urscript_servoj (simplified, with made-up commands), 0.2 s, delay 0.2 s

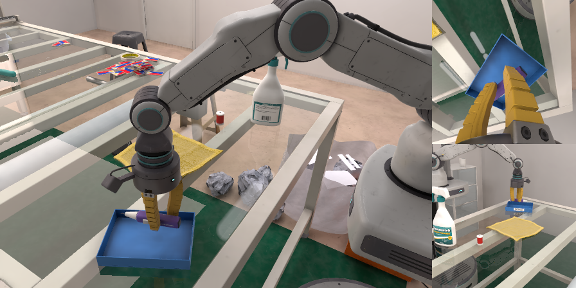R joints -35 61 68 51 135, 500 315 843, 0 0 -100, -99 17 0, 28. Torso joints 497. Camera 164 684 1338, 42 -73 -54, -86 -51 3
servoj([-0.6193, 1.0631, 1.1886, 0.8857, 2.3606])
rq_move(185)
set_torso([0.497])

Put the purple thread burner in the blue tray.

servoj([-0.6199, 1.1196, 1.1824, 0.8357, 2.3611])
rq_move(230)
